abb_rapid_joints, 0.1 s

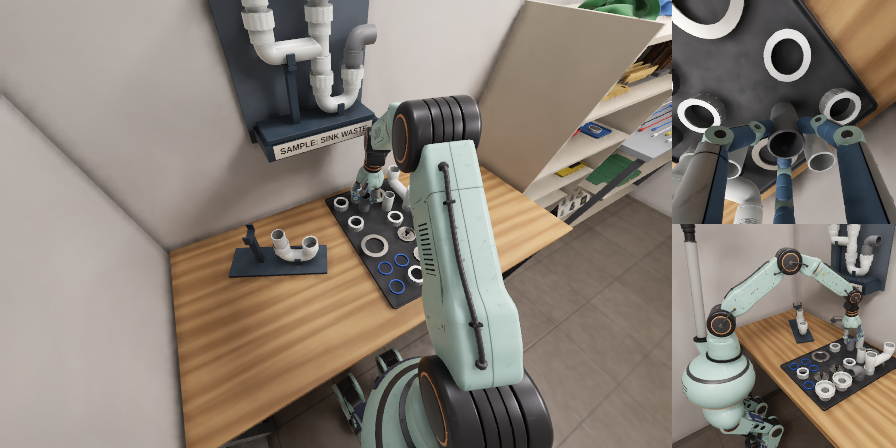R joints 22 42 78 7 47 -36, 551 -222 84, 8 0 -100, 98 18 8, 32, tips 0 -22 146, 22 13 146, -22 13 146. Torso joints 246. Base. Camera 42 174 708, 56 -30 -78, -47 -88 0
MoveAbsJ [21.9,41.6,78.3,7.0,47.4,-36.4], vmax, fine, tool0;
g_MoveTo 32.0;
Set_thumb [0.0,-21.7,145.5];
Set_index [21.6,12.6,145.9];
Set_middle [-21.7,13.1,145.6];
Set_torso [246.0];
Set_base [0.0,0.0,0.0];

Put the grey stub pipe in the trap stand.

MoveAbsJ [19.7,37.3,81.1,5.4,50.1,-33.8], vmax, fine, tool0;
g_MoveTo 17.1;
Set_thumb [0.0,10.1,125.2];
Set_index [-19.4,-10.7,113.0];
Set_middle [19.1,-11.1,112.8];
Set_base [-0.2,0.1,0.0];
